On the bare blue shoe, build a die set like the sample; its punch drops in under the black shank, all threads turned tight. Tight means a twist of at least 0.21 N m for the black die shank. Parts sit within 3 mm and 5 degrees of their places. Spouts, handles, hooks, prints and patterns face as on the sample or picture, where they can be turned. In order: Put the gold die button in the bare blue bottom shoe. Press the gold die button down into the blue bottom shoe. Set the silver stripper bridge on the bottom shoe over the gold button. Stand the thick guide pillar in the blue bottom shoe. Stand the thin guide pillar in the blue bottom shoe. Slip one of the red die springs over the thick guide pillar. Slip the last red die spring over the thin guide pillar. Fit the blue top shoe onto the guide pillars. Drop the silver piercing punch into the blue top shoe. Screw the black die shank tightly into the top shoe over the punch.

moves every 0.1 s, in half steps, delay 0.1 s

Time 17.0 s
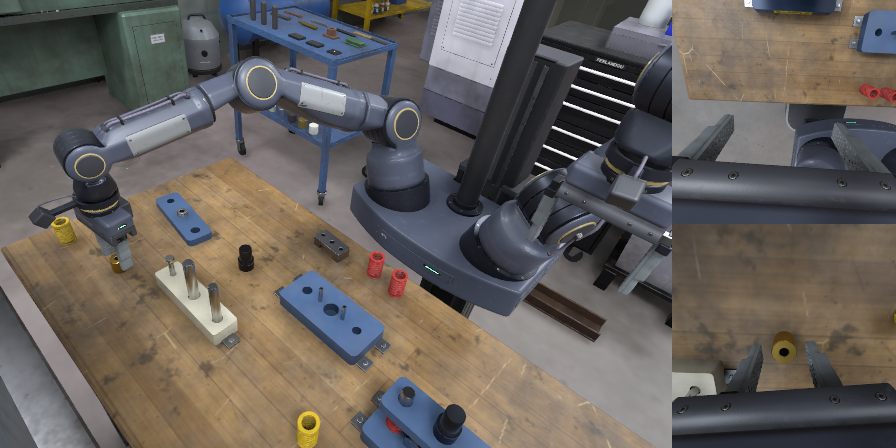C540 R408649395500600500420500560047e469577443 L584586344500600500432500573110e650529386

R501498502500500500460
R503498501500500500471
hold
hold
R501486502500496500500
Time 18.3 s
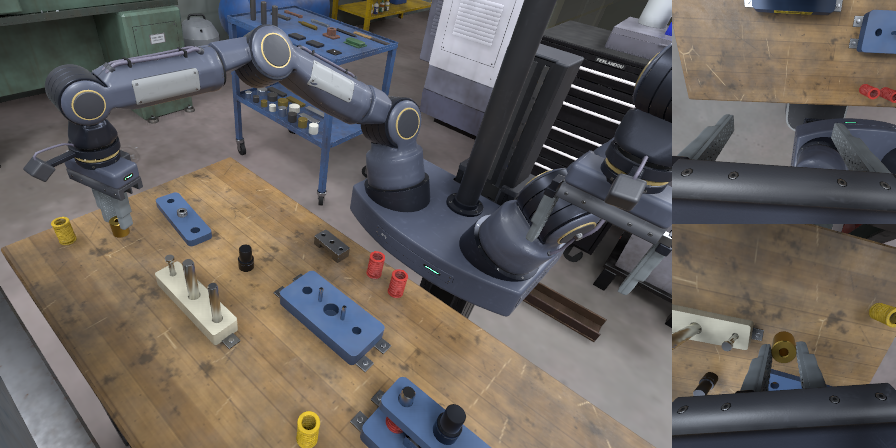C540 R416622393500600500410500543027e475562446 L584586344500600500432500573110e650529386

R607482477499480498500
R607492477500480500500
R607496477500480500500
R610498475499480498500
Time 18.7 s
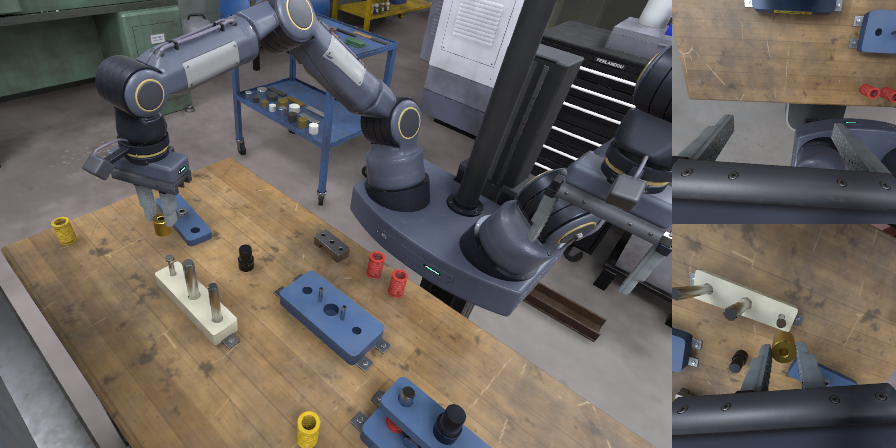C540 R438617388499600500404499529027e483548452 L584586344500600500432500573110e650529386

R609498476499480498500
R608496474500480500500
R606496475500480500500
R610496475500480500500
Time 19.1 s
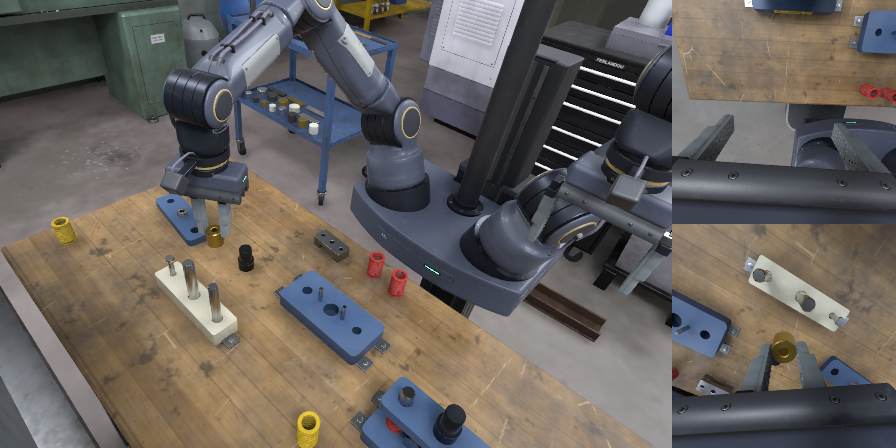C540 R462616382500600500401500514027e490541454 L584586344500600500432500573110e650529386

R609496476500480500500
R609498476502480499500
R609500476501480497500e515494482
R604510476499480498500e513498479
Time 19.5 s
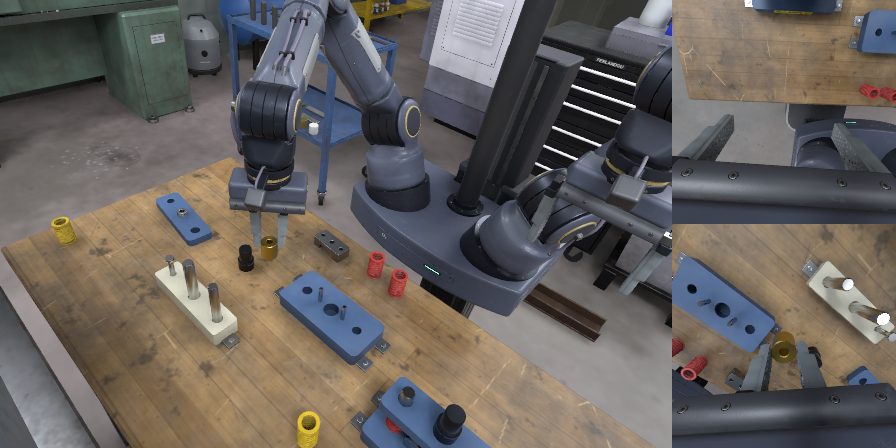C540 R485616377499600500400499499027e496537451 L584586344500600500432500573110e649529386

R601526478499480498500e514502469
R588550481500478500500e510510462
R558574489500480500500
R534584494499486498500
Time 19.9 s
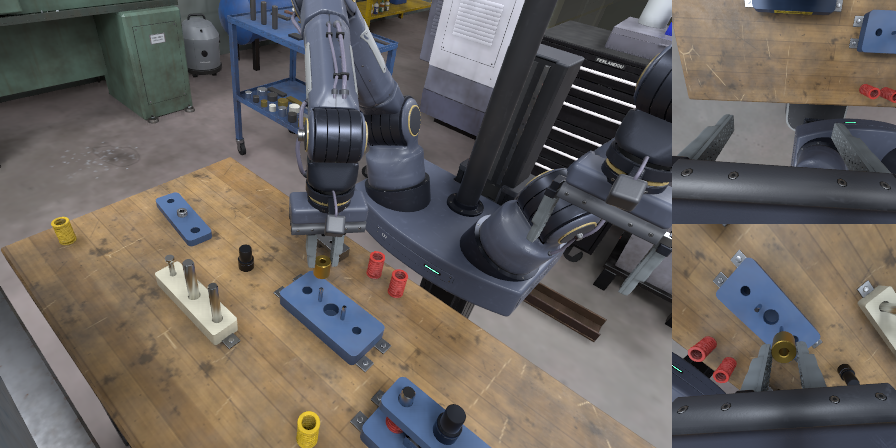C540 R506622372500600500401500484027e499537445 L584586343500600500432500573110e649529386

R512576500499494498500
R504552502
R499520503
hold
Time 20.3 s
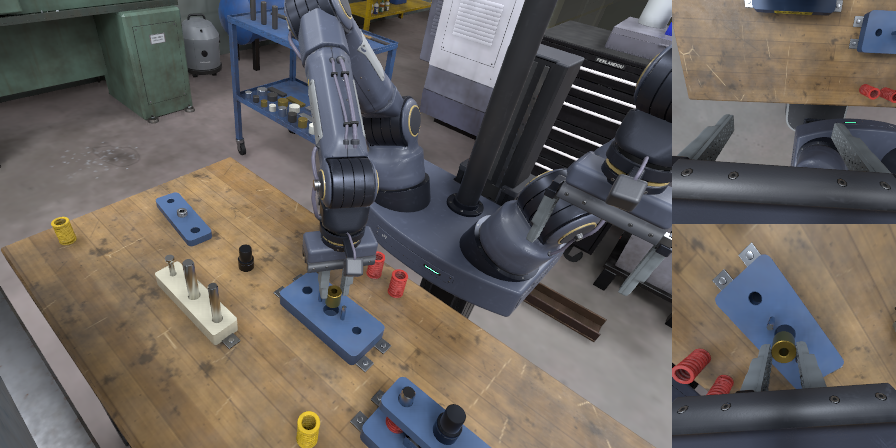C540 R511639371501600500403501477027e497542438 L584586343500600500432500573110e649529386

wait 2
R501498502
hold
R501502502
R498508501
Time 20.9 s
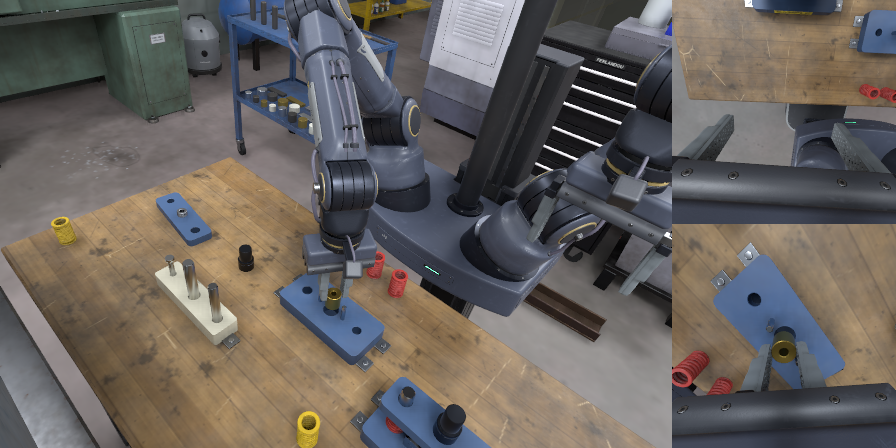C540 R511639370500600500403500477027e497542438 L584586343500600500432500573110e649529386

R498510501
R498510501
R499510503
R501510502
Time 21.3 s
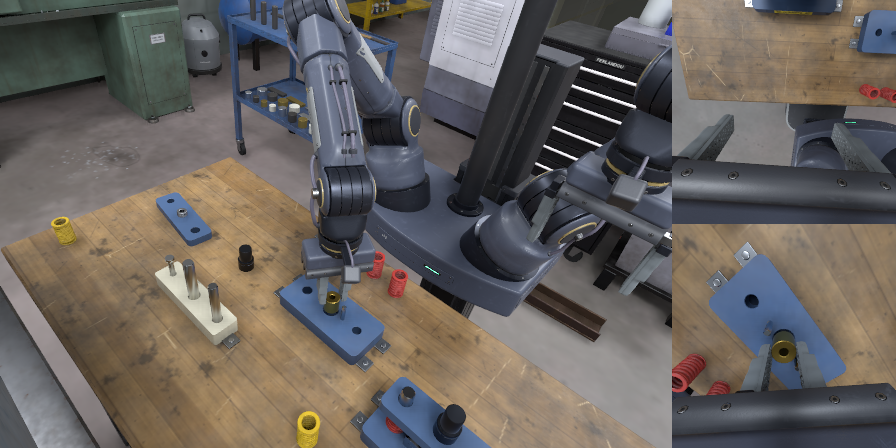C540 R510642370501600500403501478027e496543437 L584586343500600500432500573110e649529386

R501508502
R501510502
R499512503
R499516503
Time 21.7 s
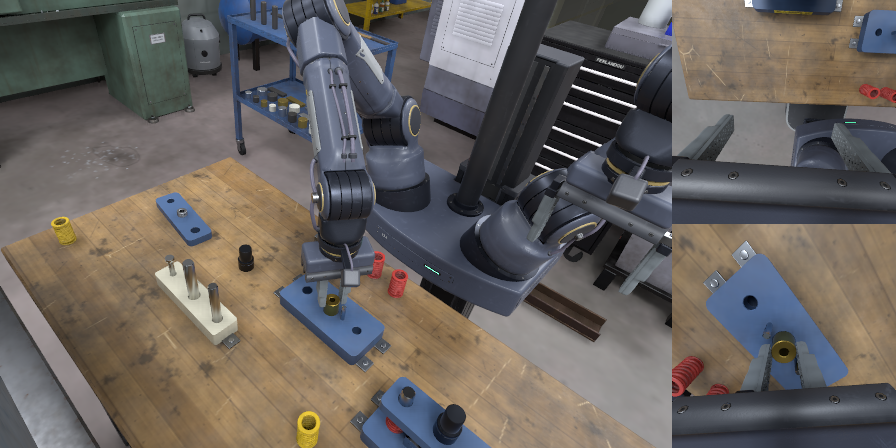C540 R510643370500600500403500478027e496544436 L584586344500600500432500573110e649529386

R499520503500500500500
R500498500
R501492502
hold
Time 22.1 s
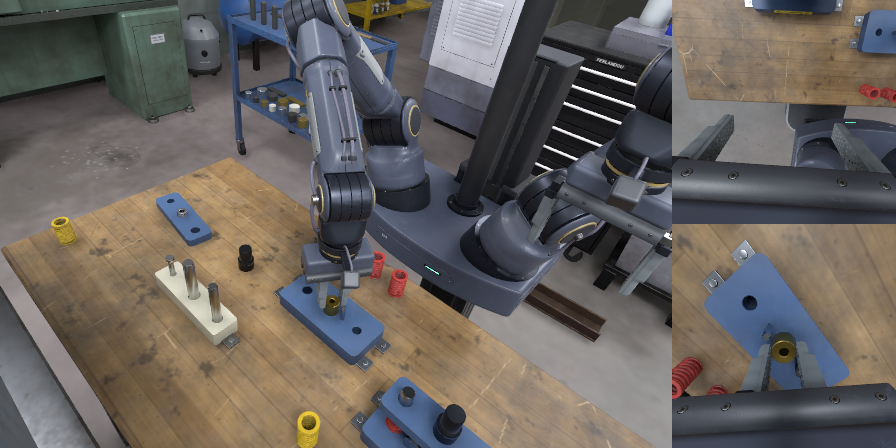C540 R510644370501600500403501477027e496544436 L584586343500600500432500573110e649529386

hold
hold
hold
R501498502
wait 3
R501498502500500500510
R501498502500500500509
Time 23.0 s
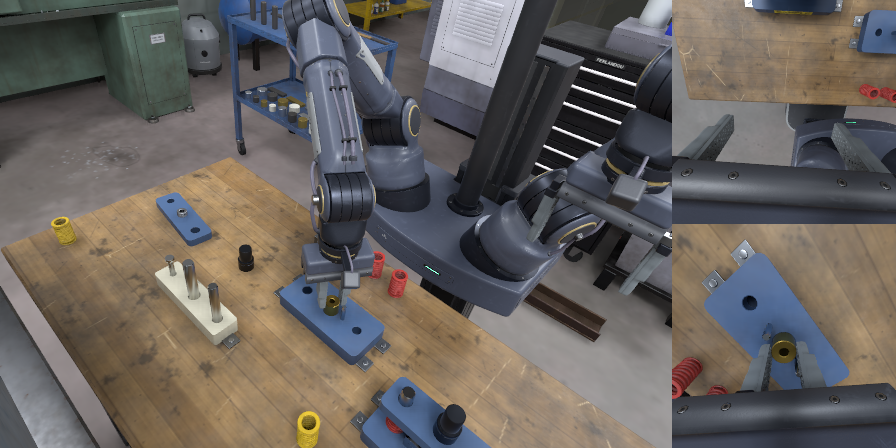C540 R510644370500600500403500477027e497544435 L584586344500600500432500573110e650529386

hold
hold
hold
R500494504
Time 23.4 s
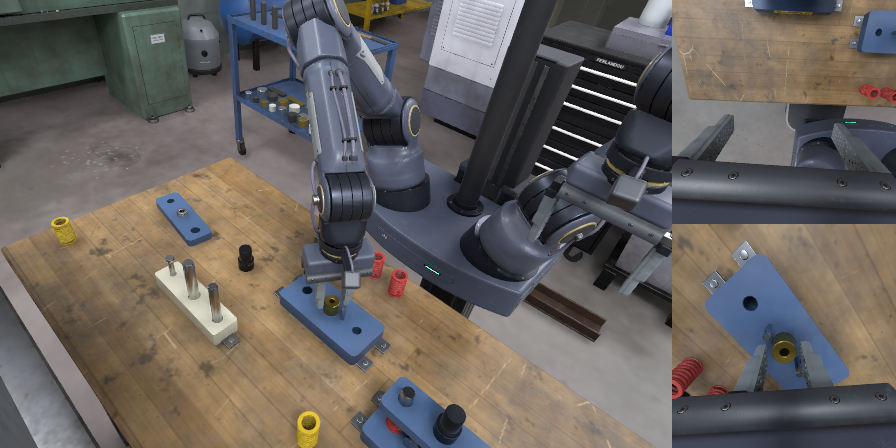C540 R510643370500600500403500477036e497544435 L584586343500600500432500573110e649529386

R500486504
R499482503
R499484503
R501490502
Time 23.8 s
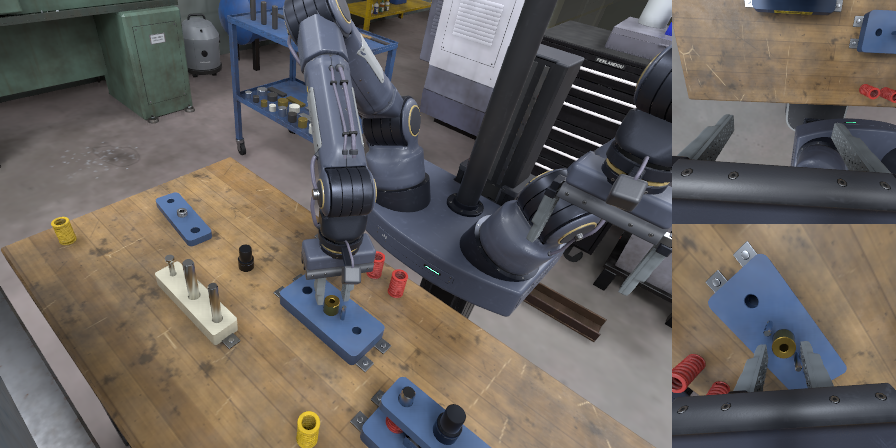C540 R510641370500600500403500477036e497543437 L584586343500600500432500573110e649529386

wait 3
R499498503
hold
R498498504
hold
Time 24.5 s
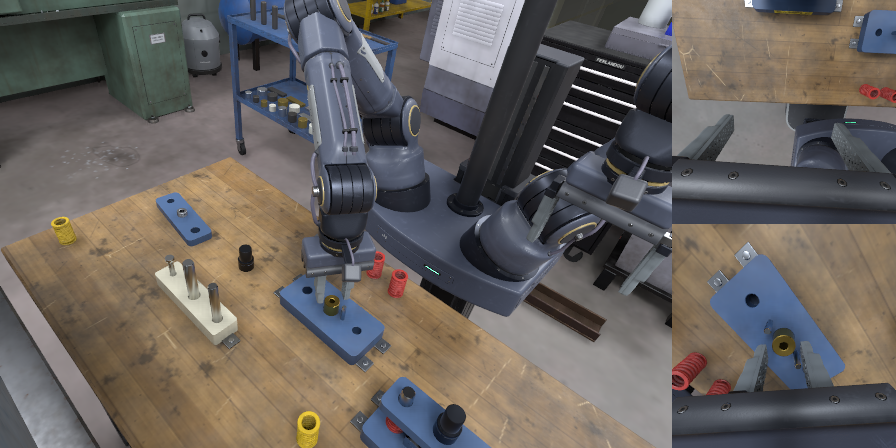C540 R510640370500600500403500477036e497542437 L584586343500600500432500573110e649529386

hold
hold
R501500502498500501476
hold
hold
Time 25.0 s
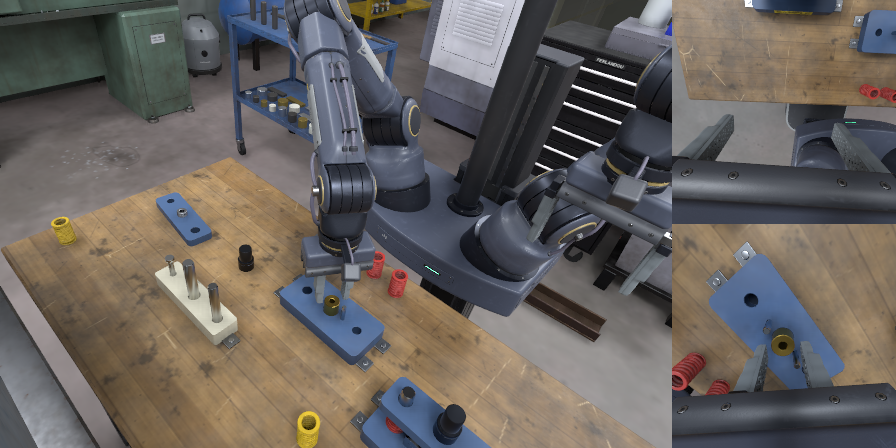C540 R510640370500600500403500477036e497542437 L584586343500600500432500573110e649529386

hold
hold
hold
R502500503
R502508503
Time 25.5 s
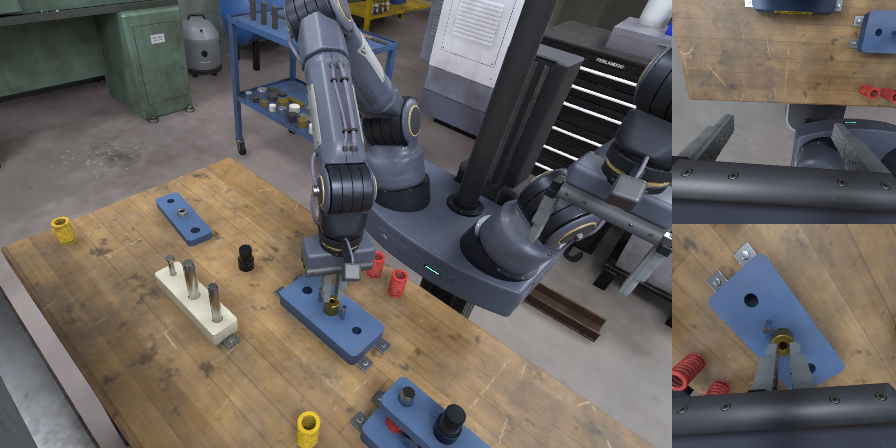C540 R510640370500600500403500477012e497542437 L584586343500600500432500573110e649529386

R499516503
R499520503
R501520502
R499528503
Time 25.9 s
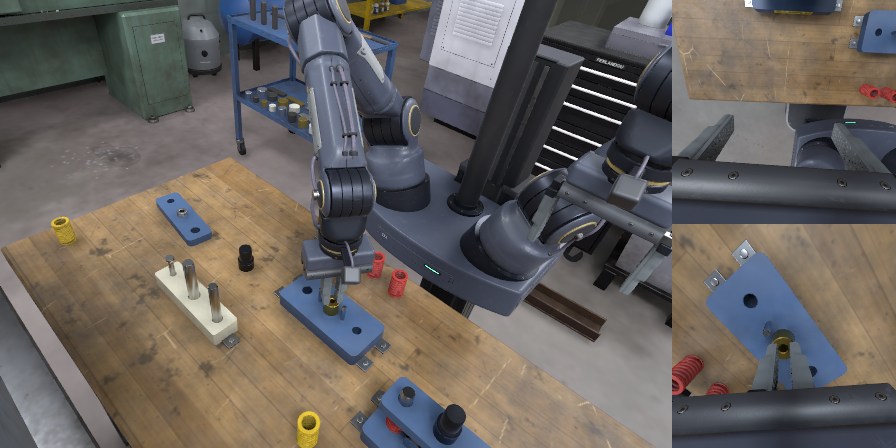C540 R510642371500600499403500477012e497543437 L584585344500600500432500573110e649529386

R499536503
R499540503502500499500
R499544503
R499546503
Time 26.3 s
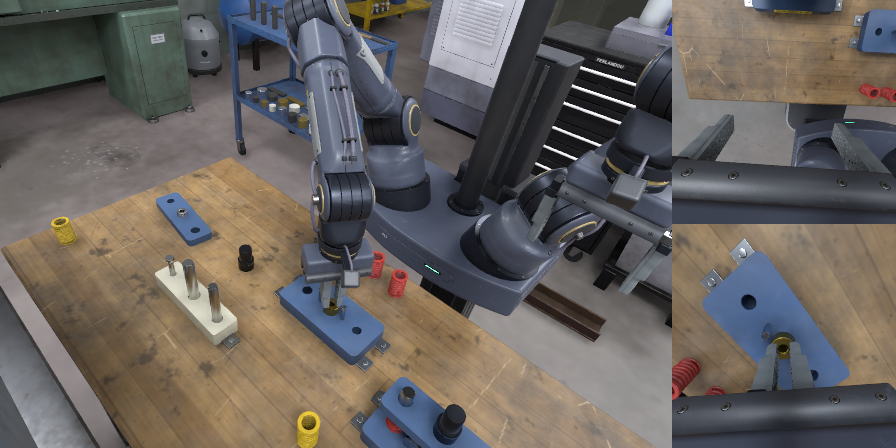C540 R510645370500600499403500477012e496544435 L584586344500600500432500573110e649529386

R499542503
R499540503
hold
hold
R499518503502500499540
